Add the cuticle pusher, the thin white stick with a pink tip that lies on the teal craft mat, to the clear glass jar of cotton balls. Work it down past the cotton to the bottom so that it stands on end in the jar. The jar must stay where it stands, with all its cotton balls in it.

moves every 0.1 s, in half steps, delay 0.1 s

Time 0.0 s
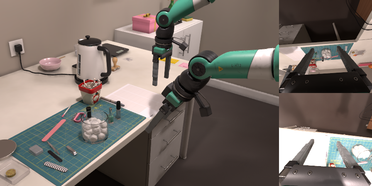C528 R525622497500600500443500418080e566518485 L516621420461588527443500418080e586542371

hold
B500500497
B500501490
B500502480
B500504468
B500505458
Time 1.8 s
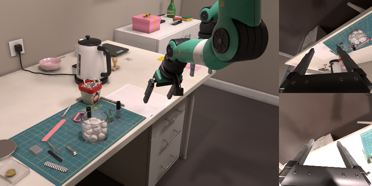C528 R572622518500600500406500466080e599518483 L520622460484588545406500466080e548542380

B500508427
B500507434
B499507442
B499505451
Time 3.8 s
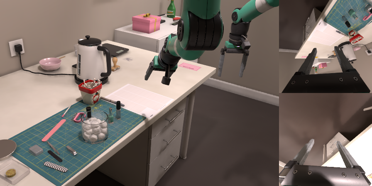C528 R601622516500600500400500500080e614518475 L515615493478570567402484485062e534543398

L402444566540488529500
L402442562538492528494
L402440558536496526500
L403438552532498524494
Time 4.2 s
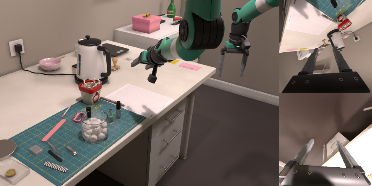C528 R601622516500600500400500500080e614518475 L501607503466552578406474476050e536544402

L420448539523498521500
L442462526515500515500
L459474515509502509500
L467480512506502506500
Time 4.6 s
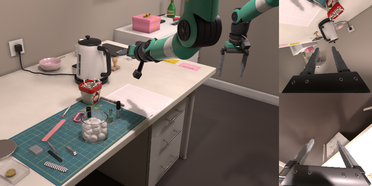C528 R601622516500600500400500500080e614518475 L488599510460536584410467472044e536545410

L467480512506504506500
L469480512506504506500
L457472517506506506493
L440462526507510508500
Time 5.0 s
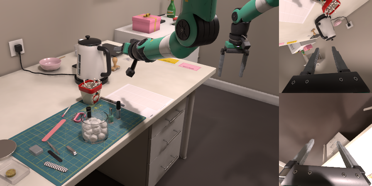C528 R601622516500600500400500500080e614518475 L483596512461532586410465472044e536546413

L420454531507518510490
L410452534503524510500
L408454528496528506493
L409460522486530499500
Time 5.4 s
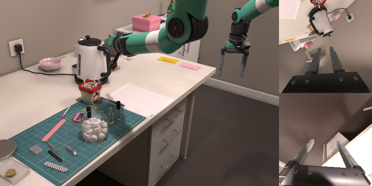C528 R601622516500600500400500500080e614518475 L471589517468527591410462480022e531546420

L409468512476532494500
L408474502467530488500
L409480488459526485500
L410482474453520481500
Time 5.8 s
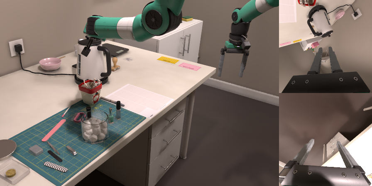C528 R601622516500600500400500500080e614518475 L454582519488542590406465504021e511542431

L411482460446514477500
L410480448444510478500
L414478437444504478500
L417474427445498480500
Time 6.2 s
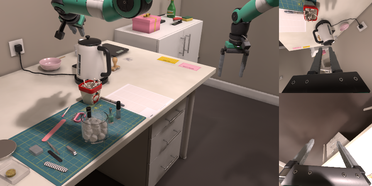C528 R601622516500600500400500500080e614518475 L441580512500565576404479518021e496534437

L427472425447494481500
L435470426451490483500
L450474437461490486500
L463478450469492492500
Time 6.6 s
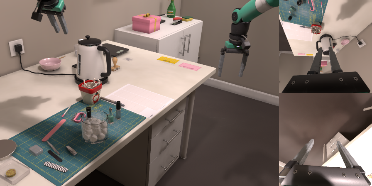C528 R601622516500600500400500500080e614518475 L427575498506585552402496517021e478518442

L478486467482496495500
L489492485490498499500
hold
hold
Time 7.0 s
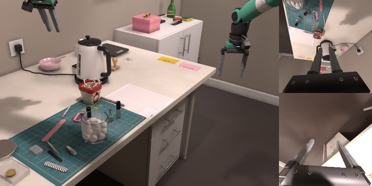C528 R601622516500600500400500500080e614518475 L424573494507589545401500515021e475513442

hold
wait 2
R500504500e500504500 L500504500
R500510500e500510500 L500510500e498508500
R500520500e500520500 L500520500e498518500
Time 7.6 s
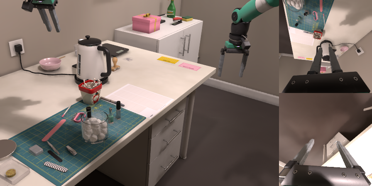C528 R601622516500600500400500500080e614518475 L424573494507589545401500515021e475513442

R500530500e500530500 L500530500e498528500
R500540500e500540500 L500540500e498538500
R500548500e502552498 L500548500e500546500
R500556502e503562492 L500556500e498550500
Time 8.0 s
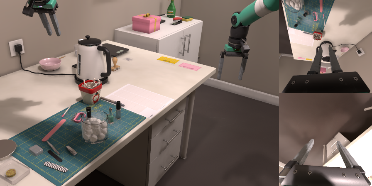C528 R601627516500600500400500500080e614523474 L424577494507589545401500516021e475517442

R500564502e503570488 L500562500e498554500
R500570500e503570490 L500568500e498556500
R500568500e502566494 L500566500e500556500
R498564502e502562496 L500564500e500558500
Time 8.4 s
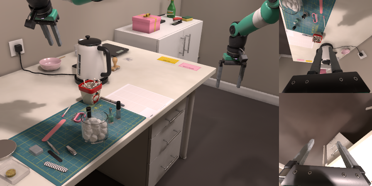C528 R601637516500600501400500500080e615534473 L424587494507589545401500516021e474526443

R498560504e500558500 L500558500e500558500
R498562502e500560498 L500560500e500558500
R500562502e500558500 L500558500e500558500
R500562502e500558498 L500560500e500558500
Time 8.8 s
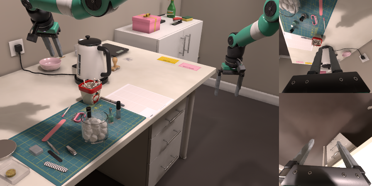C528 R601647516500600501400500500080e615544473 L424598494507589545401500516021e474536443

R500560502e500558500 L500558500e500558500
R498560504e500558500 L500558500e500558500
R498562502e500558498 L500560500e500558500
R498562502e500560498 L500560500e500558500
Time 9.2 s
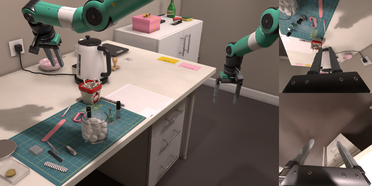C528 R601657516500600501400500500080e615554473 L424608494507589545401500516021e474546443

R500562502e500560498 L500560500e500556500
R500560502e500558500 L500556500e500558500
R500560504e500558500 L500556500e500558500
R498560502e500558500 L500558500e500558500
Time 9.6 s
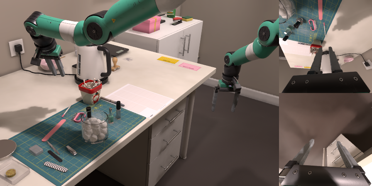C528 R601668516500600501400500500080e615566473 L424619494507589545401500516021e474559443

R498560502e500558500 L500560500e500558500
R498562502e500560498 L500562500e500558500
R500562502e500558500 L500560500e500558500
R500564502e502560498 L500562500e500558500
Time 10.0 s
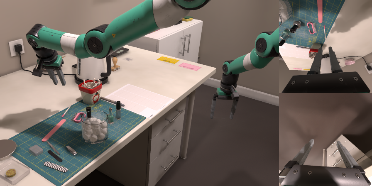C528 R601678516500600501400500500080e615576473 L424629494507589545401500516021e474569443

R500560502e500558500 L500558500e500558500
R500560502e500558500 L500558500e500558500
R498562502e500558500 L500558500e500558500
R498562502e500560498 L500560500e500558500
